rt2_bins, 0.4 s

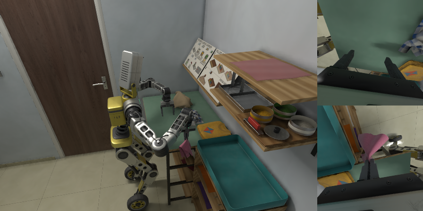R 375 -323 963, 0 0 -100, -100 9 0, 3. L 355 70 903, -3 -34 -94, 100 -9 0, 90. Base. Camera 20 -1211 1826, 16 83 -53, 97 -22 -5

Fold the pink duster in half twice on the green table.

0 141 144 128 128 128 139 255 125 142 128 128 128 139 46 128 128 119
